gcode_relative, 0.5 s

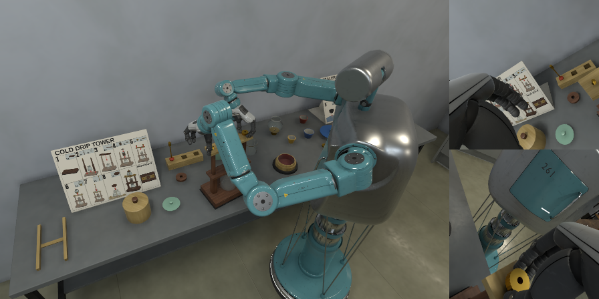R 474 -30 328, 0 0 -100, -98 18 0, 24, tips 15 24 125, 21 65 126, 4 63 126. L 561 257 448, 0 0 -100, -90 43 0, 74, tips 15 -2 124, 21 -91 126, 4 -91 125. Base. Camera 223 960 1104, 25 -71 -65, -94 -35 2

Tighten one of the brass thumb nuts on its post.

T1 G91 G1 X0.1 Y-0.2 Z-0.4 A-0.2 B-0.2 C-34.9 S7.5
T1 M100 (thumb) 1.6 10.3 -3.0
T1 M100 (index) -0.8 -6.5 -1.8
T1 M100 (middle) -0.1 -3.8 -1.7
T2 G91 G1 X0.0 Y0.0 Z0.0 A0.0 B0.0 C0.0 S74.6
